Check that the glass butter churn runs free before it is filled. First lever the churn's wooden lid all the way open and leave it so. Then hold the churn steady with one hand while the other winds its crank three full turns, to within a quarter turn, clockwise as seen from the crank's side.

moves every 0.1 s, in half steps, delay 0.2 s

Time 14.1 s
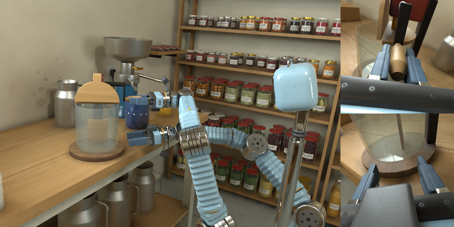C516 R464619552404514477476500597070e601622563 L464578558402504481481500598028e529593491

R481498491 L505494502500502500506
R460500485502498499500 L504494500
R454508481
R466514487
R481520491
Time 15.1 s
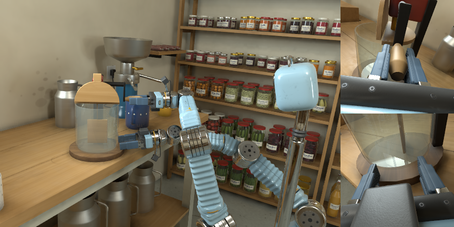C516 R456622550404512476476500597070e591629558 L464578558402504482482500598028e529593491

hold
L504494485
L506490469500498500500
L509478448
L511466438
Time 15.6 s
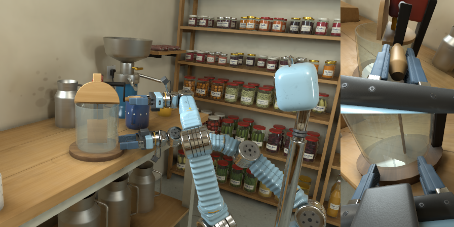C516 R456622550403509477476500597070e592630560 L464578557402504482482501598028e529593490

R498534495 L511450438503500501506
L510440449
L506428464
L502422481
L499420503
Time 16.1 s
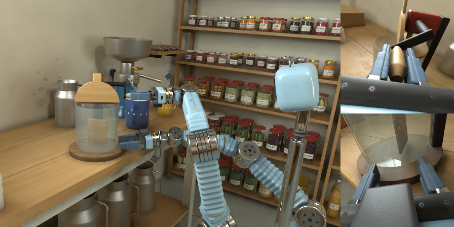C516 R456622550403509477476500597070e592630560 L466569545402503482482501598028e534593481

L497424521
L493434538
L491444552
L488460565
L487476572
